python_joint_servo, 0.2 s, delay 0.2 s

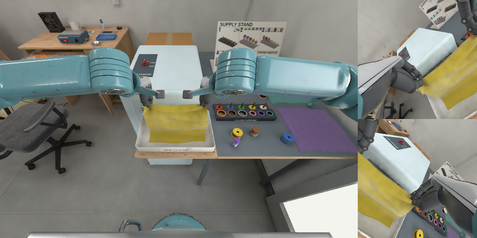R joints 94 33 -83 122 50 -94 86, 480 -88 193, 5 0 -100, 100 -1 5, 0, tips 16 46 122, 23 54 125, 4 53 124. L joints 96 37 -85 124 51 -91 85, 481 109 193, 5 0 -100, -100 0 -5, 0, tips 18 -44 122, 23 -55 126, 4 -49 123. Torso joints 309. Base. Head 0 50. Camera 144 0 520, 64 0 -77, 0 -100 0
right.servo_j([1.635, 0.568, -1.456, 2.131, 0.870, -1.643, 1.503])
right.gripper.move(0.000)
right.move_thumb(0.016, 0.046, 0.122)
right.move_index(0.023, 0.054, 0.125)
right.move_middle(0.004, 0.053, 0.124)
left.servo_j([1.670, 0.648, -1.492, 2.162, 0.893, -1.583, 1.482])
left.gripper.move(0.000)
left.move_thumb(0.018, -0.044, 0.122)
left.move_index(0.023, -0.055, 0.126)
left.move_middle(0.004, -0.049, 0.123)
torso.move(0.309)
base.move(0.000, 0.000, 0.000)
head.move(0.002, 0.879)

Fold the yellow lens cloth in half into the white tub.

right.servo_j([1.585, 0.555, -1.482, 2.007, 0.820, -1.543, 1.439])
right.move_thumb(0.018, 0.063, 0.114)
right.move_index(0.020, 0.039, 0.118)
right.move_middle(0.004, 0.047, 0.121)
left.servo_j([1.635, 0.627, -1.540, 2.039, 0.847, -1.484, 1.431])
left.move_thumb(0.018, -0.062, 0.114)
left.move_index(0.020, -0.038, 0.117)
left.move_middle(0.005, -0.045, 0.121)
head.move(0.000, 0.879)
